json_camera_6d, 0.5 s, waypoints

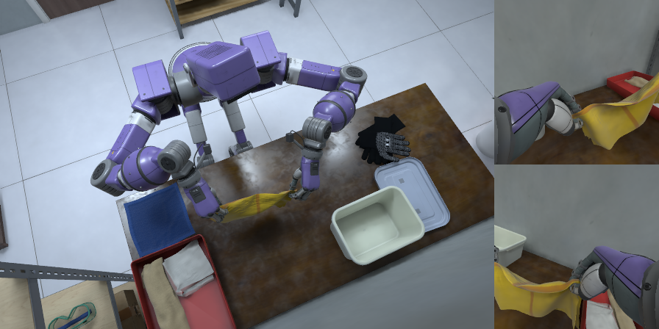R -76 133 947, 34 40 85, 33 79 -51, 0, tips 16 41 123, 24 55 125, 7 55 124, -10 43 56. L 148 90 1045, -41 54 73, -30 -84 45, 0, tips 16 -43 122, 23 -56 125, 6 -55 124, -10 -44 56. Base. Camera 1200, 0 -35 -94
{"right": {"position": [-0.076, 0.133, 0.947], "rotation": [0.880, -0.456, -0.134, 0.335, 0.794, -0.507], "gripper": 0.000, "thumb": [0.016, 0.041, 0.123], "index": [0.024, 0.055, 0.125], "middle": [0.007, 0.055, 0.124], "ring": [-0.010, 0.043, 0.056]}, "left": {"position": [0.148, 0.090, 1.045], "rotation": [-0.864, 0.034, -0.503, -0.298, -0.839, 0.455], "gripper": 0.000, "thumb": [0.016, -0.043, 0.122], "index": [0.023, -0.056, 0.125], "middle": [0.006, -0.055, 0.124], "ring": [-0.010, -0.044, 0.056]}, "base": [0.000, 0.000, 0.000]}

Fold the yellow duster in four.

{"right": {"position": [-0.090, 0.126, 1.002], "rotation": [0.882, -0.460, -0.106, 0.355, 0.794, -0.493], "gripper": 0.000, "thumb": [0.016, 0.051, 0.119], "index": [0.023, 0.051, 0.123], "middle": [0.006, 0.051, 0.122], "ring": [-0.010, 0.042, 0.056]}, "left": {"position": [0.149, 0.057, 1.055], "rotation": [-0.921, 0.099, -0.376, -0.285, -0.829, 0.481], "gripper": 0.000, "thumb": [0.017, -0.050, 0.120], "index": [0.023, -0.051, 0.123], "middle": [0.006, -0.051, 0.122], "ring": [-0.010, -0.044, 0.056]}, "base": [0.000, 0.000, 0.000]}
